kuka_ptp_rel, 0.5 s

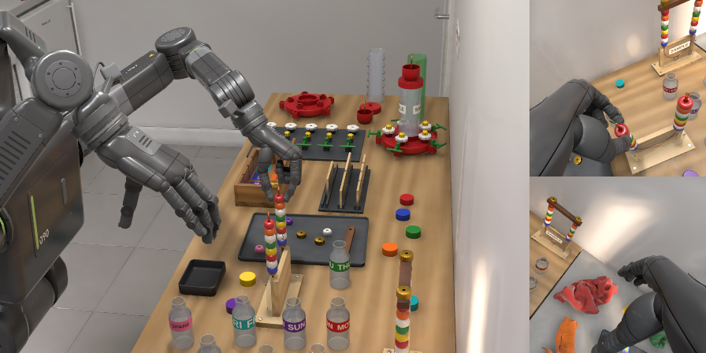R joints 133 58 -77 98 -88 103 -140, 436 -302 432, 0 0 -100, 100 0 0, 96, tips 15 -12 123, 21 106 124, 4 106 125, -13 107 122, -28 104 102. L joints 126 59 -109 118 81 -55 72, 487 168 219, -1 -34 -94, -100 1 1, 8, tips 15 -30 124, 16 -61 125, 6 -43 74, -10 -40 66, -21 -39 59. Torso joints 234. Base. Camera 745 -1081 914, -20 87 -46, 98 20 -5

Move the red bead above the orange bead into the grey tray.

R: PTP_REL {A1 0.16, A2 -0.09, A3 0.06, A4 -0.12, A5 0.04, A6 0.14, A7 -0.02}
L: PTP_REL {A1 5.92, A2 0.34, A3 2.46, A4 -2.87, A5 8.72, A6 -5.07, A7 -5.32}
L: GRIP(0.0)
L: SET_thumb({thumb_x 0.4, thumb_y -3.8, thumb_z -1.1})
L: SET_index({index_x -0.1, index_y 2.9, index_z -0.7})
L: SET_middle({middle_x 0.1, middle_y -0.3, middle_z -4.3})
L: SET_ring({ring_x 0.1, ring_y 0.1, ring_z -4.2})
L: SET_little({little_x -0.2, little_y -0.1, little_z -3.4})
SET_torso({t1 -0.9})
